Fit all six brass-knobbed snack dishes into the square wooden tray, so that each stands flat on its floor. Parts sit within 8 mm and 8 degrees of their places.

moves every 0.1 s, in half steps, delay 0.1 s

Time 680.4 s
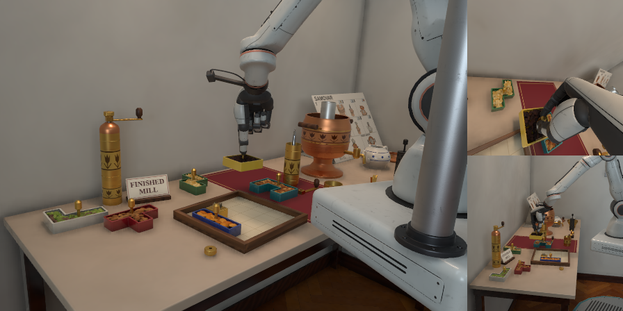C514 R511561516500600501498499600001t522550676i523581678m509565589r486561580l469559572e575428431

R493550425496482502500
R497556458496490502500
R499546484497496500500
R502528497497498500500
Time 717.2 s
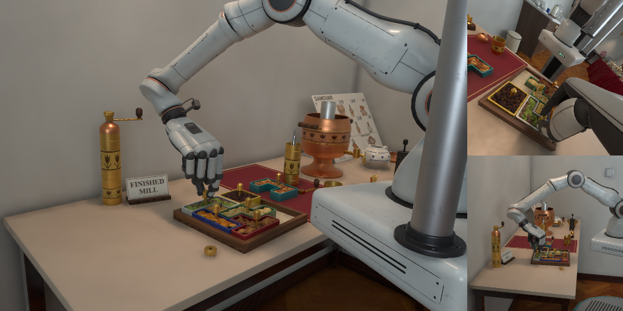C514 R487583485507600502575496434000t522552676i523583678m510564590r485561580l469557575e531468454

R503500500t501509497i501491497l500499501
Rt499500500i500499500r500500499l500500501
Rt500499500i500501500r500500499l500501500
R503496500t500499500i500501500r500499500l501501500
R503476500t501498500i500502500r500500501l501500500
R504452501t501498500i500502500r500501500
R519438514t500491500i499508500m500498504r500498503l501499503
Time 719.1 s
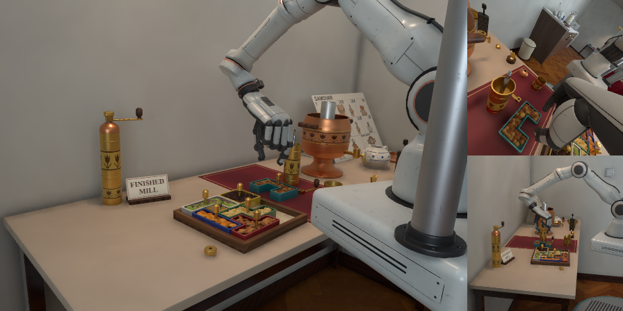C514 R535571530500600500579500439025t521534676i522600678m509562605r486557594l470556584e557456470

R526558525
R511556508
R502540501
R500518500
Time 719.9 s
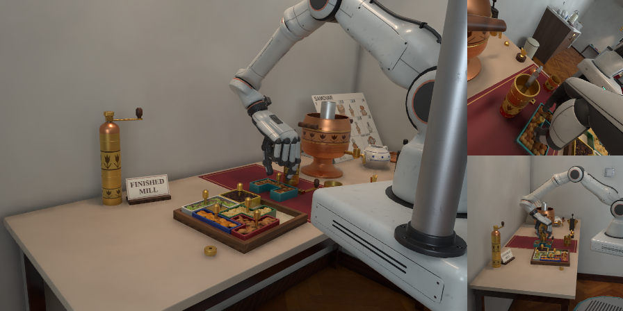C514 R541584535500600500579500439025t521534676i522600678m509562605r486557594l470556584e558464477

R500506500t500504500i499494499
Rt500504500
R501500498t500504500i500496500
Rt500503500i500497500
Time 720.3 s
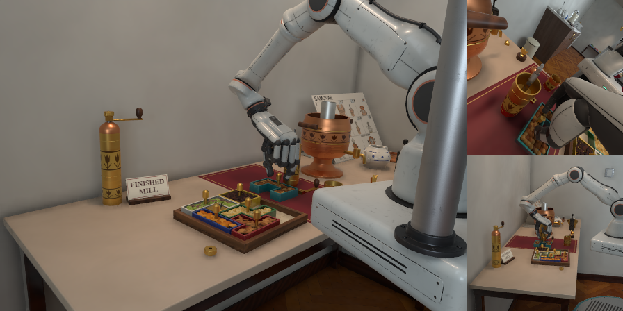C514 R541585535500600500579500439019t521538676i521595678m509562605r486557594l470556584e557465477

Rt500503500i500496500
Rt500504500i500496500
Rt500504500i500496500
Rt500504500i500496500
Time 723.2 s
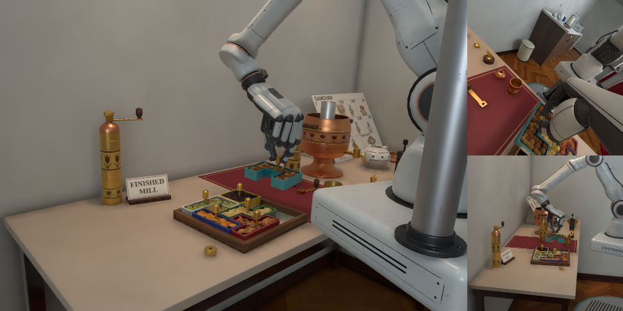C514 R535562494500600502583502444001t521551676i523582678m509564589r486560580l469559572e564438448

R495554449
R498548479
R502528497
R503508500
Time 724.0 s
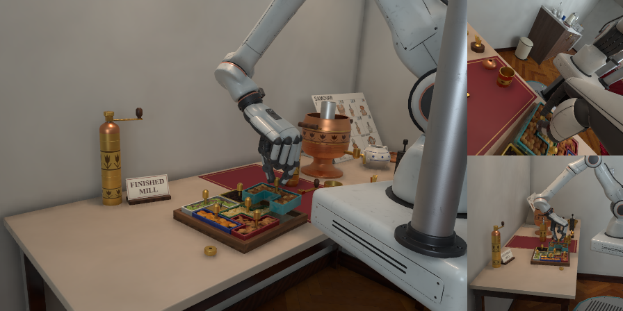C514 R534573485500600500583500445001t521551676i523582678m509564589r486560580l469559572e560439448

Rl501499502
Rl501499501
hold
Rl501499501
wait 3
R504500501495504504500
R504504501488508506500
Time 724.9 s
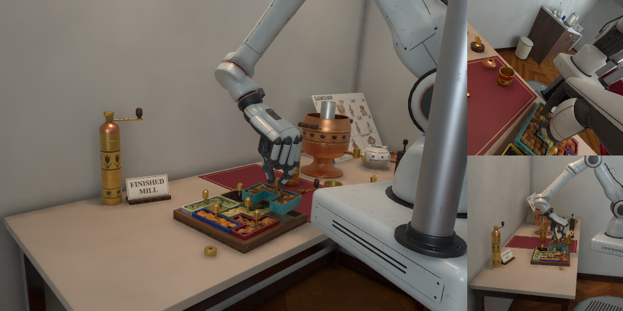C514 R534573485500600499583500444001t521551676i523582678m509564589r486561580l470557574e560439448

R503508502
R503510500497502500500
R503514500
R503516500
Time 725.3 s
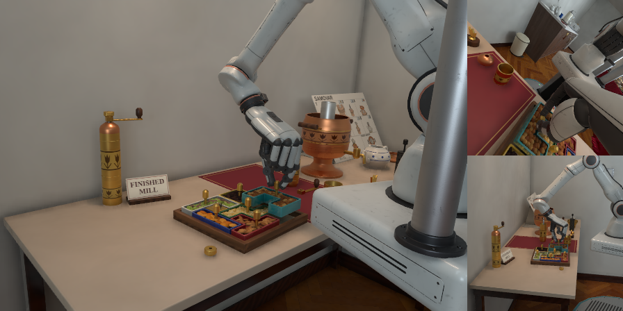C514 R534576485498600494581498441001t521551676i523582678m509564589r486561580l470557574e559441451

R503516500
R503518500
R503518500
R501514498
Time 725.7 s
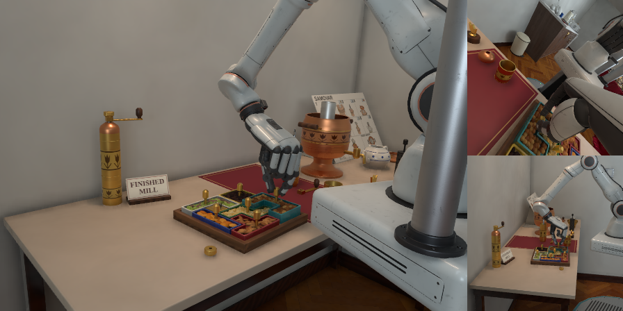C514 R534580486498600494581498441001t521551676i523582678m509564589r486561580l470557574e557443453

R501508498
R503506500
hold
hold
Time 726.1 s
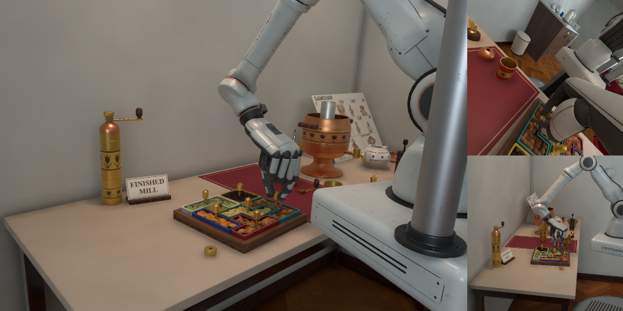C514 R534583486498600494581498441001t521551676i523582678m509564589r486561580l470557574e556444454

hold
R501500498t502513496i502488496l500499501
Rt501505499i501496499
Rt500499500i500501500l500501500
R503496500t500499500l501501500
R503478500t500498500i499501500
R504452498t500498500i499502500
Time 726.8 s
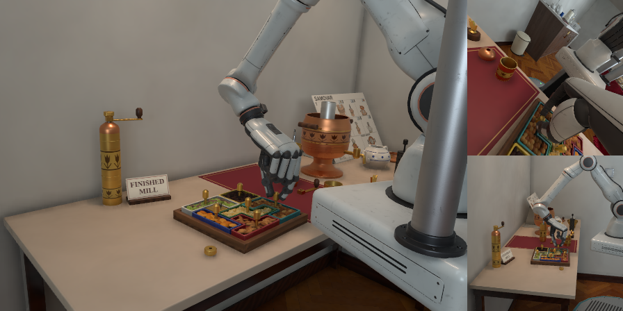C514 R534582486498600494581498441004t521549676i524584678m509564589r486561579l469557575e556444454

R508422493t500494500i499506500m500499502r500499502l501499502
R512402487t500489500i499512500m500501505l501499505
R526396469t500485500i499516500m500500507r500497508l501499505
R540404453500502500500t500484500i499516500m499498511r500498505l501499505
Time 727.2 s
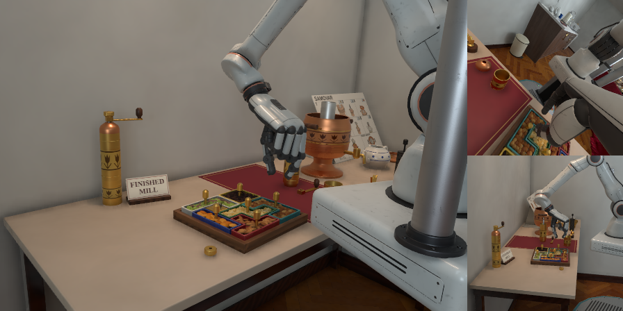C514 R536564484497600495581499441018t521540676i522594678m509564593r486560582l469556578e563437447

R556424435r500496506l501499505
R567446423m500499507r500498505l500500503
R572466417498500499500l500500502
R569480421r500500503l500500501
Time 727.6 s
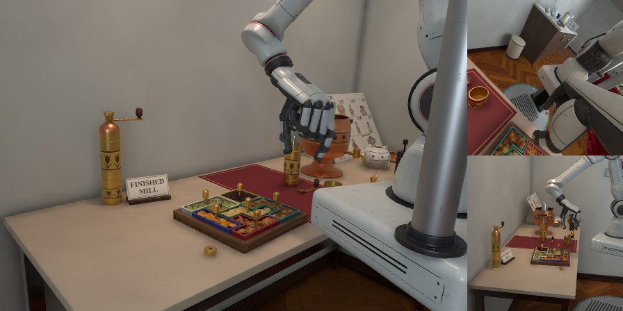C514 R548549469496600496581501441036t521527676i521607678m509562604r486556590l469555583e580427430

R556488435m500500501r500501502
R538492456r500501502
R518496479
R505500494498500499500
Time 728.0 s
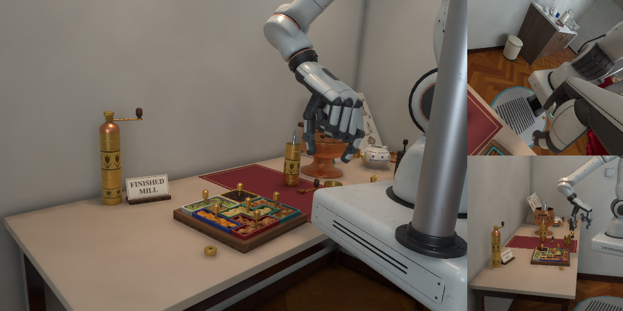C514 R558547457495600496581501441037t521526676i521607678m509562605r486557593l469555584e593424417

hold
hold
R503500500
hold
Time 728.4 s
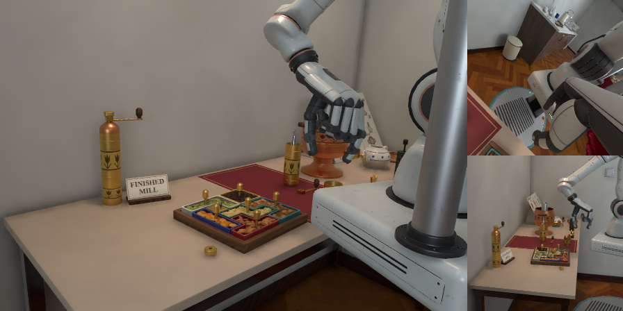C514 R558547457496600496581501441037t521526676i521607678m509562605r486557593l469555584e593424417

hold
hold
hold
hold
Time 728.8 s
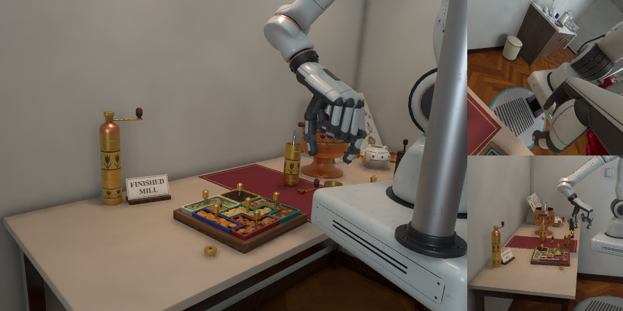C514 R558547457496600495581501441037t521526676i521607678m509562605r486557593l469555584e593424417

hold
hold
hold
hold
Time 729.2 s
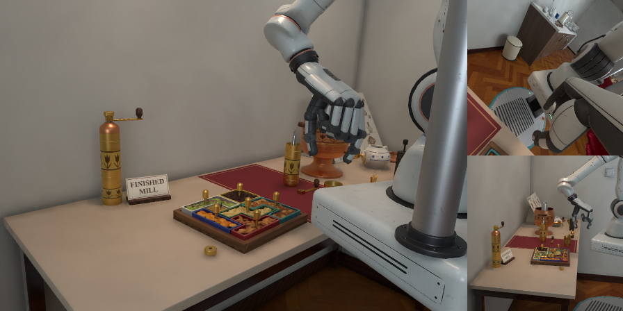C514 R558547457496600495581501441037t521526676i521607678m509562605r486557593l469555584e593424417

done
